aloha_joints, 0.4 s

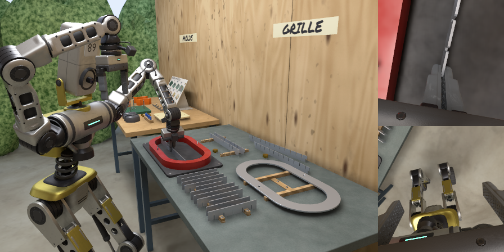R joints 160 28 -115 87 -31 107 -125, 315 -131 424, 0 0 -100, 0 -100 0, 110. L joints -23 132 -8 127 -77 58 170, 274 395 41, -19 22 -96, 75 66 0, 3. Torso joints 345. Base. Camera 861 -954 569, -33 91 -27, 94 33 -4
[-0.398, 2.300, -0.133, 2.225, -1.347, 1.013, 2.962, 0.02, 2.794, 0.489, -2.004, 1.527, -0.544, 1.869, -2.188, 1.00, 0.345, 0.000, 0.000, 0.000]

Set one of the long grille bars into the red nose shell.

[-0.423, 2.297, -0.128, 2.221, -1.362, 1.000, 2.973, 0.00, 2.793, 0.487, -2.004, 1.525, -0.544, 1.870, -2.188, 1.00, 0.345, 0.000, 0.000, 0.000]
